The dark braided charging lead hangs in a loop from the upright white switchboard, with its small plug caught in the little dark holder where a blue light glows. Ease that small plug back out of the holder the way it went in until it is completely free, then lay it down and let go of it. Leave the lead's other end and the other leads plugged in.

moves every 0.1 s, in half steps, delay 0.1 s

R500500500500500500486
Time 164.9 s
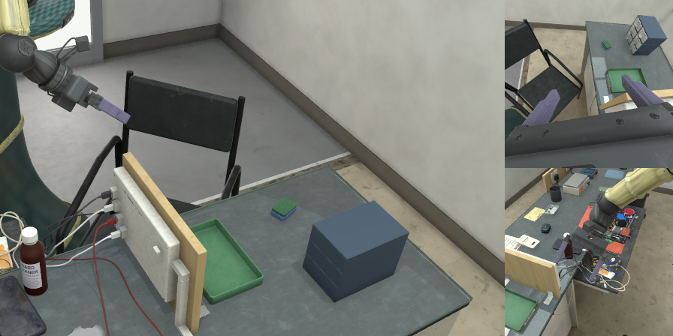C538 R455694534572565524555468423110e392603575

R494510495496502501500
R483528485487506502471
R470544474477510501500
R463556463471512500464
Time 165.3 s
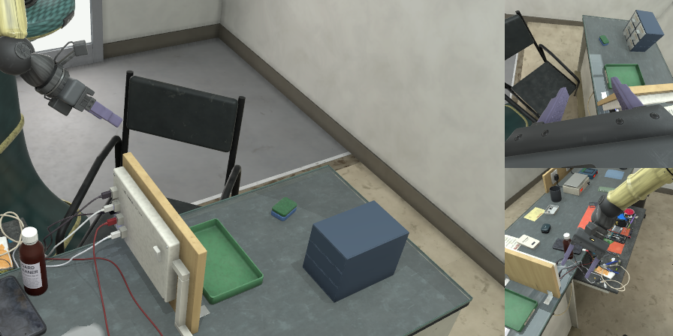C538 R452698531572567518553463423069e391603575

R462560455467514501500
R466562450466516504472
R475560445466516504500
R481558440465516502500
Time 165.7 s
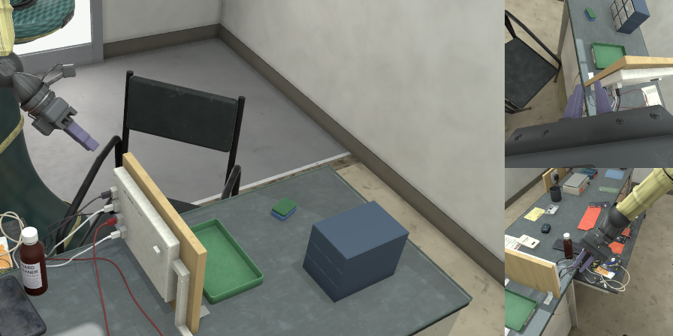C538 R445712522572570493546446429021e385606570

R492556438468514502500
R507550439472512502500e507548471
R520540448479510502500e521544478
R524530460484508501500
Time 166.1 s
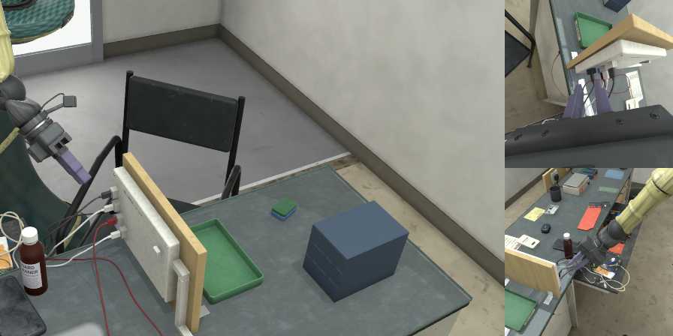C538 R444723509569567472541433438021e382616564

R515516475
R507504488496502501500
hold
hold
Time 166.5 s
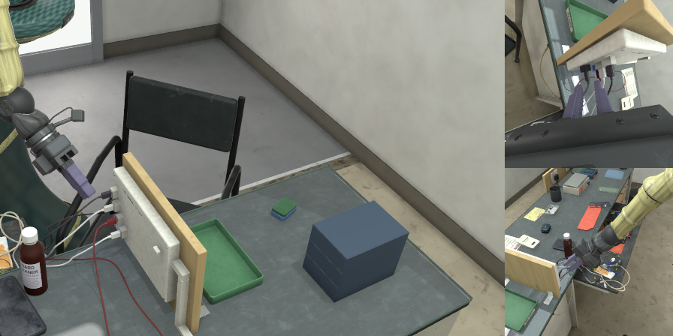C538 R447727504567566466540430441021e386621561

R500500500
R509514496
R519528492
R524532489
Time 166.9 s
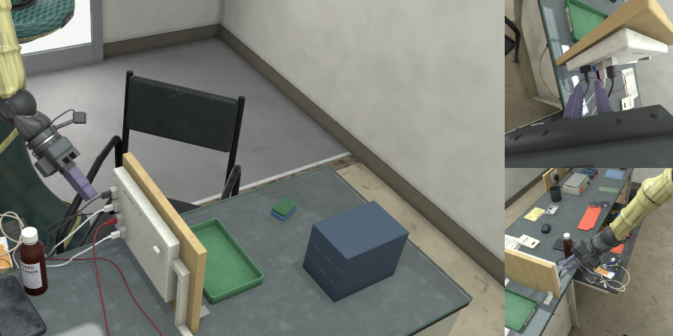C538 R448729504567566466540430441021e387622561

R524526486
R521520488
R516516492
R511508495
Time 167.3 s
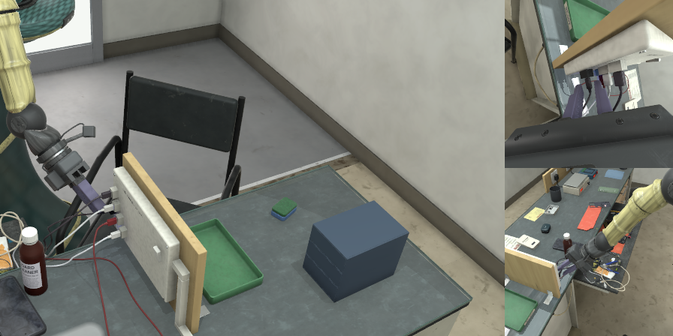C538 R453734501567566466540430441021e390629559

R506504498
hold
hold
R500498500500500500495
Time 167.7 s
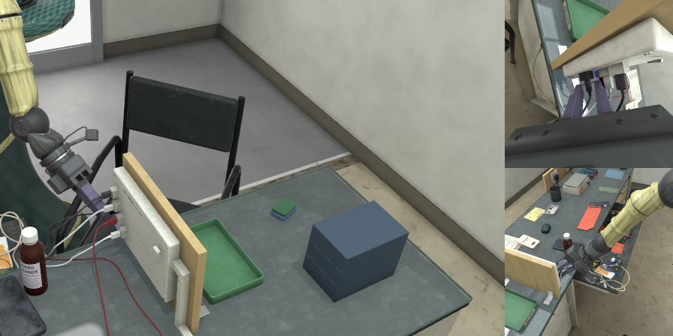C538 R454735501567566466540430441021e391631558

hold
R500498500499500498495
hold
R500500500500500500496
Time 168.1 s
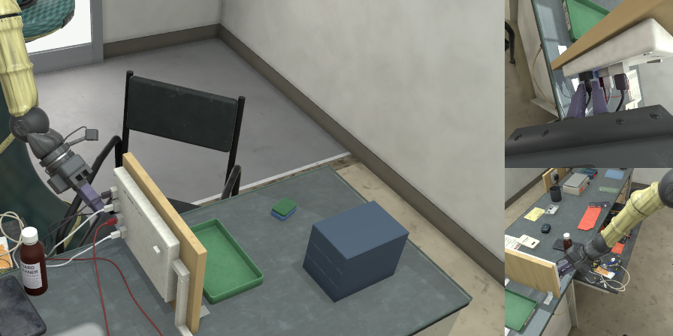C538 R454735501568565466539429441012e391631558

hold
hold
R496500498
R492500496
R488500493
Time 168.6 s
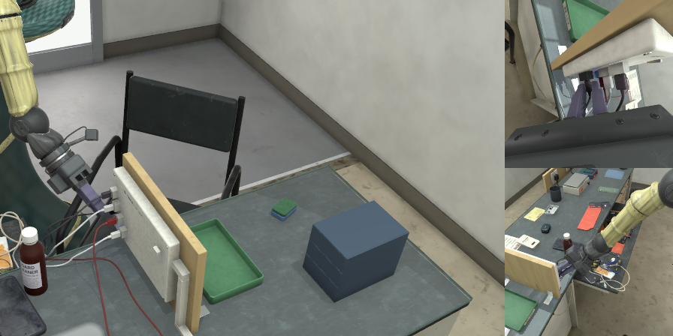C538 R454735501568566466539429441012e391631558

R486500490
R482500488
R479500487
R482498488
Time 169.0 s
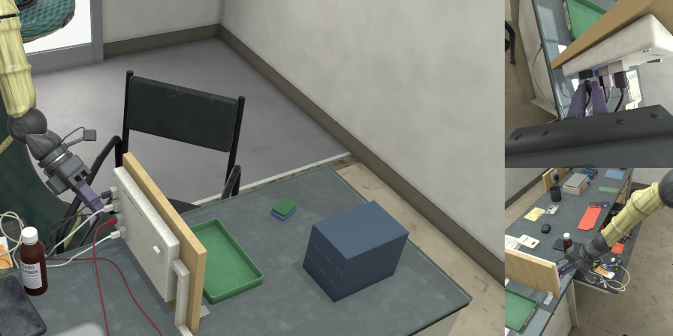C538 R452735500567566466539429441012e389632558

R491498494
R496500498
R497500499
hold
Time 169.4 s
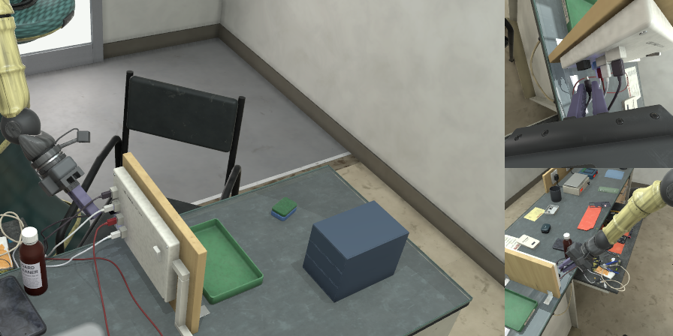C538 R450735498567566466539429441012e388632558

hold
R499512503501508502500
R499526506503518505500
R503542508504526507500
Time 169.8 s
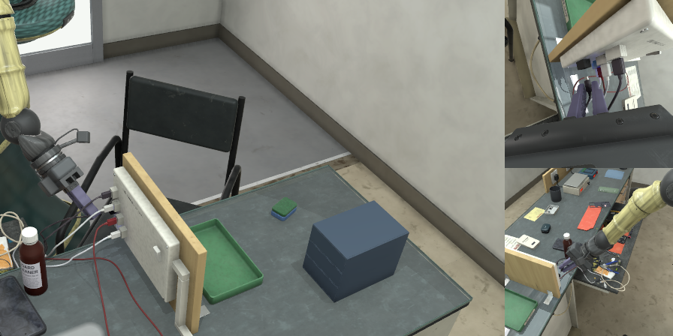C538 R450737499565566464537430439012e391632558

R504552507504530509500
R511560505504532509500
R518560502504530509500
R519552499502522506500
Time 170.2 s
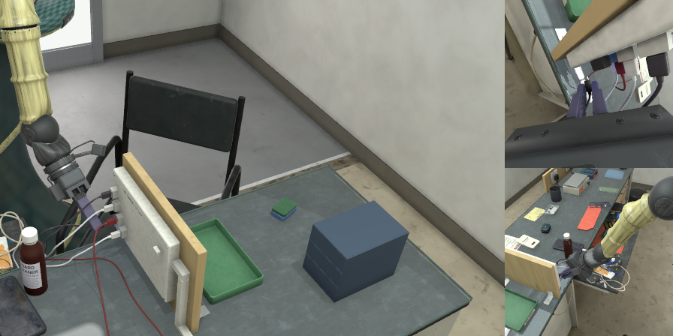C538 R451747500554571455529434431012e402636560

R516538499501514504500
R507522500501508502500
R502510499
R502504499
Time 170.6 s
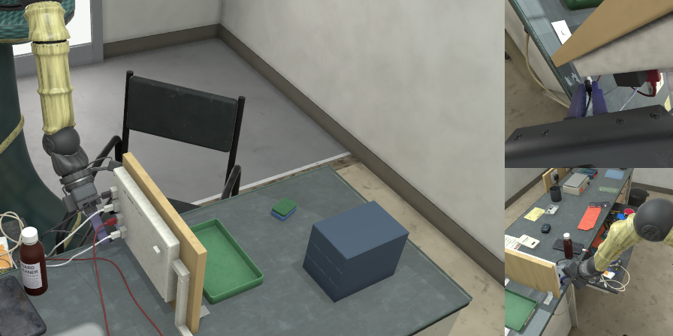C538 R454756500546573450522436427012e413643563

R503502501
hold
hold
hold
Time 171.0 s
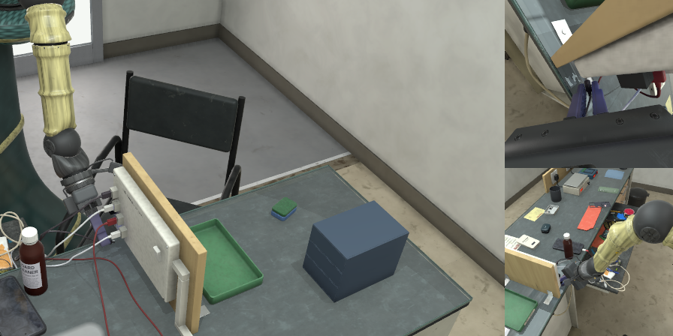C538 R455756500546573450523436427012e414643564

R500496500500500500511
R498492501500500500525
R497488502
R492494510501500502511
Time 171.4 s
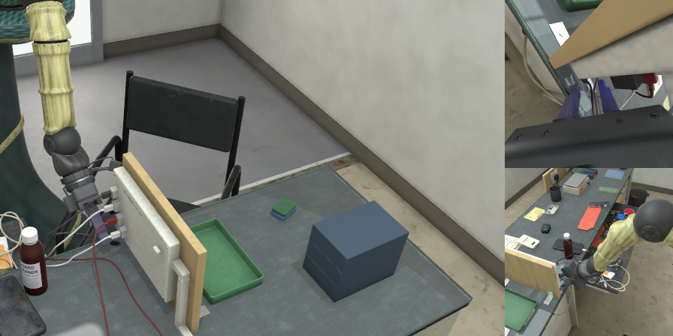C538 R454755500546573450523435427036e413642564

R488488518
R483484528501500502507
R475466538500500500500e495452513
R466452550
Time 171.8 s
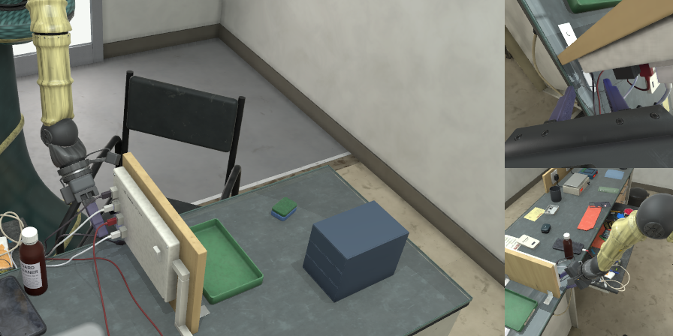C538 R452752504545574450523436427050e414638565

R456438549
R452436543
R459446528
R472462516
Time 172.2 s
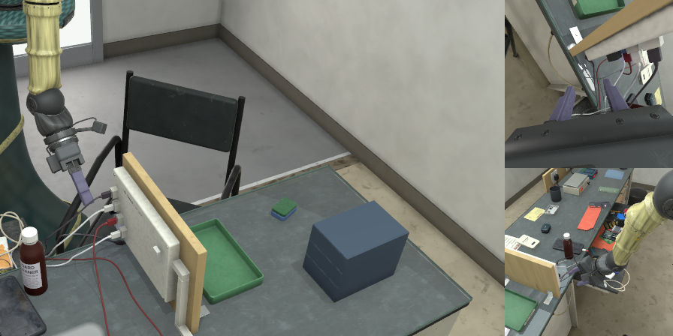C538 R441738514545573449523436427050e410620571

R488480508
R495492503
hold
R497498499
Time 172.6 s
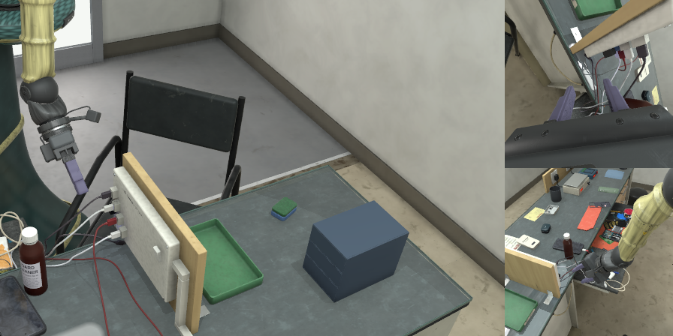C538 R440735516546573450523436427050e408617572

hold
hold
hold
R499500498
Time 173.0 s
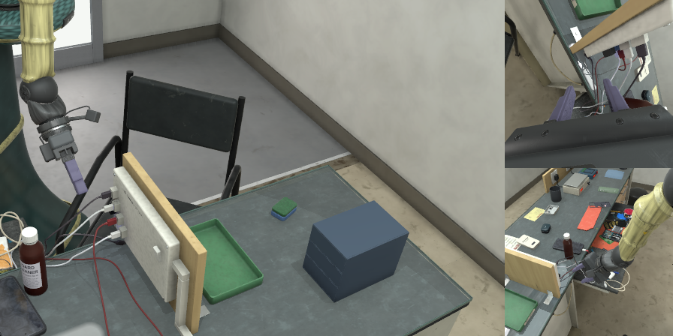C538 R440735515545573450523436427050e408617572

hold
hold
hold
hold
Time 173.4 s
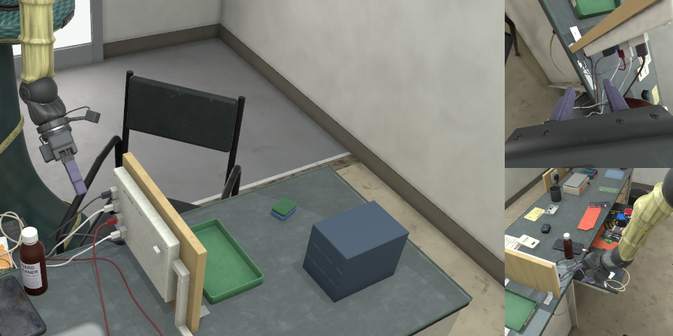C538 R440735515545573450523436427050e408618572

hold
hold
hold
hold
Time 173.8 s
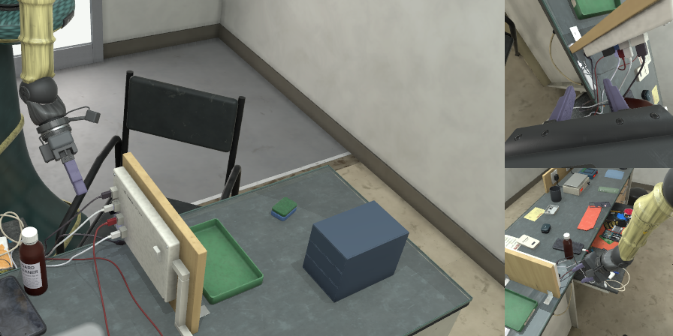C538 R440735515545573450523436427050e408618572

hold
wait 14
R498498501
done
